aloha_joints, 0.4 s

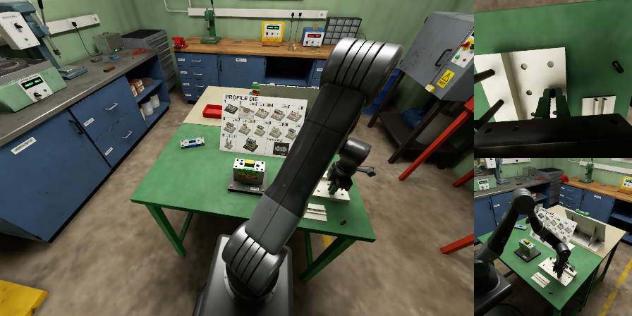R joints 31 44 93 0 43 58, 430 -301 898, -1 0 -100, -100 -1 1, 9. Torso joints 493. Base. Camera -88 13 1538, 70 13 -70, 18 -98 0
[0.545, 0.765, 1.623, -0.003, 0.757, 1.015, 0.08, 0.493, 0.000, 0.000, 0.000]

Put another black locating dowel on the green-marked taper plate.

[0.467, 0.629, 1.642, -0.003, 0.874, 1.093, 0.00, 0.493, 0.000, 0.000, 0.000]
